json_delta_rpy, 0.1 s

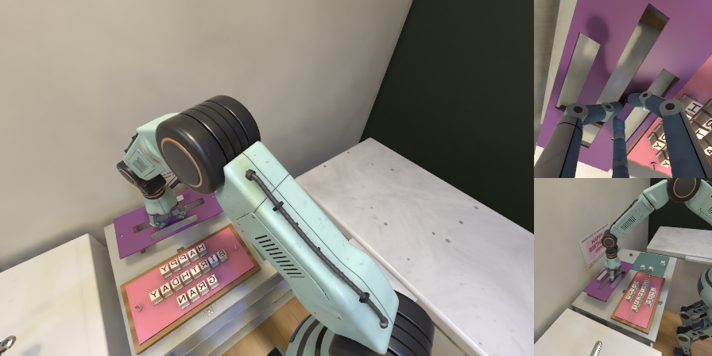R 552 198 914, 7 -1 -100, -100 6 -7, 18, tips 0 -9 140, 20 5 144, -20 4 144. Base. Camera 37 165 1544, 56 -39 -73, -57 -82 0

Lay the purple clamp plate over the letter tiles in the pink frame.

{"arm": {"position": {"x": -8.2, "y": 1.1, "z": -0.2}, "rotation": {"roll": 0.7, "pitch": 0.6, "yaw": -7.6}, "grip": 0.02}}
